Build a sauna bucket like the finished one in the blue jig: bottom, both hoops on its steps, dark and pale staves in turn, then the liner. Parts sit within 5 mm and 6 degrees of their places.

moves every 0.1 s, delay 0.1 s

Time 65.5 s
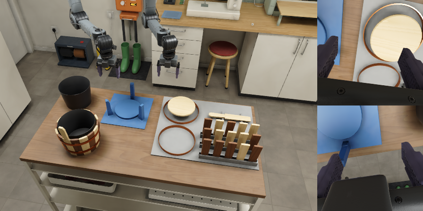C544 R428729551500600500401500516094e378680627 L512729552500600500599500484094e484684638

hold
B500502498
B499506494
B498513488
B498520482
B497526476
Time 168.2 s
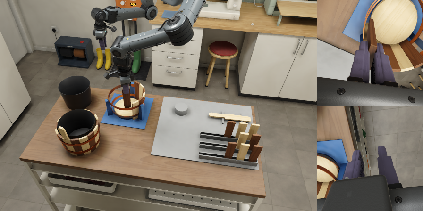C544 R411720612500600500509500600025e482683666 L456728513498600509479491597010e517622485

L503533500
L502526500
L501520499
L501517499
L500515500
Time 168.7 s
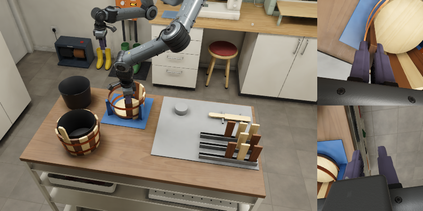C544 R411720612500600500509500600025e481683666 L457745513498600509479491597010e515632489

L500515501
L500514501
L500512501
hold
L500501500
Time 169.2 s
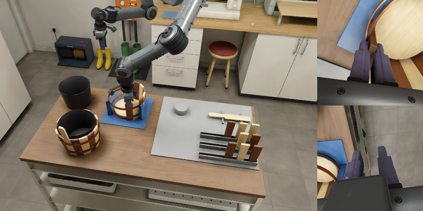C544 R411720612500600500509500600025e482683666 L457753514498600509479491597010e514636492

hold
hold
L500500500500500500520
hold
hold
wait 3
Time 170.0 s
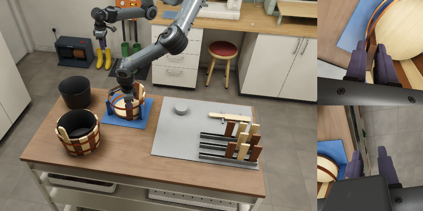C544 R411720612500600500509500600025e482683666 L457753514498600509479491597024e514637492

hold
hold
L500495499
L500485498
L508476495500501500500e510482487
L522472493500502500500
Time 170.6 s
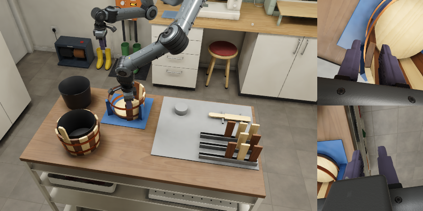C544 R411720612500600500509500600025e482683666 L457750513498600509479491597030e515635491

L537478489500503499500
L548490488499503499500
L552498488499503500500
L553500488500504500500
L553500487499504500500
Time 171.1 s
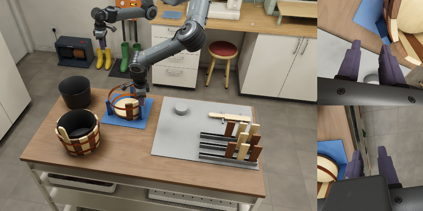C544 R411720612500600500509500600025e482683666 L478741508499600508484492598030e533626481

L553500487499503500500
L554500488500503499500
L553500487499504499500
L553501487499504500500
L554501488499504500500e544486506
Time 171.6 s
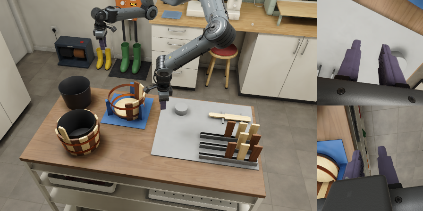C544 R411720612500600500509500600025e482683666 L507741501500600506491494599030e559620480

L554500488499503500500
L552500487499503500500
L553500487499504500500
L553500487499504500500
L554500488499503500500
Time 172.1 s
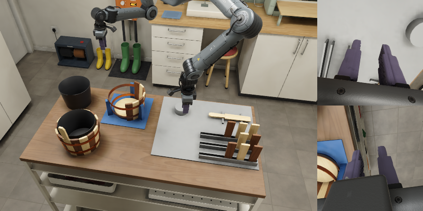C544 R411720612500600500509500600025e482683666 L537741494500600504498496600030e584613486

L554500488499503500500
L553500487499504500500
L552500487499504500500
L552500487499504500500
L553501487499503500500
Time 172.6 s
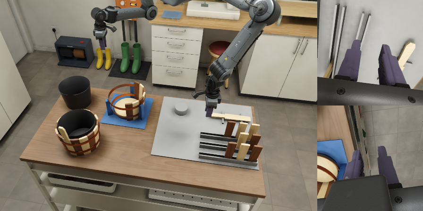C544 R411720612500600500509500600025e482683666 L566741488500600502505498600030e602605496

L554500487499503500500e512488508
L553500487499504500500e508490507
L553501487499504500500e505493505
L552504488499503500500e500498499
L543511489499503500500e493506491
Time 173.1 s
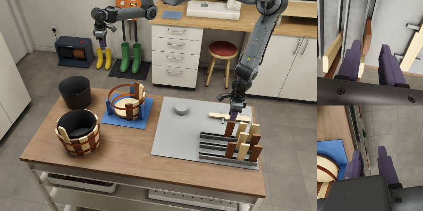C544 R411720612500600500509500600025e482683666 L596741481500600501512499599030e608600502

L526522493
L511526498500501500500
L503522500
L501514500
L500506500
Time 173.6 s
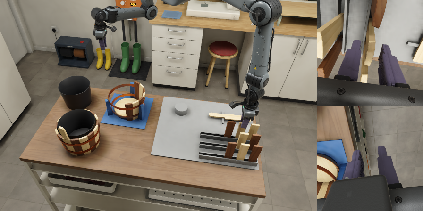C544 R411720612500600500509500600025e482683666 L609752478500600500516500599030e601608496

hold
hold
L500500499500501500479
L500500498500503500500
hold
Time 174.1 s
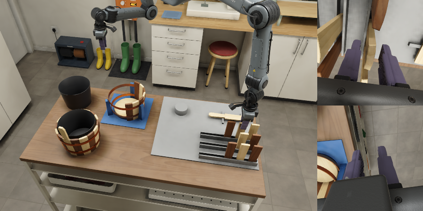C544 R411720612500600500509500600025e482683666 L609753478500600500517500599030e600610495

hold
hold
hold
hold
L500490500500500500497
L500478500
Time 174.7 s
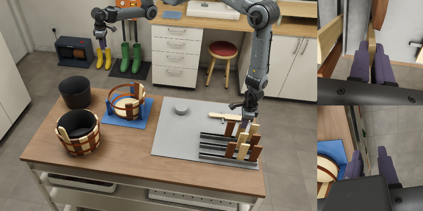C544 R411720612500600500509500600025e482683666 L609753478500600500518500598010e600610495

L501465500500497500500
L500456500500494500506e521462520
L499455500500488500500e518462520
L498459501500484500500e515469520
L496461502500482500500e514472522
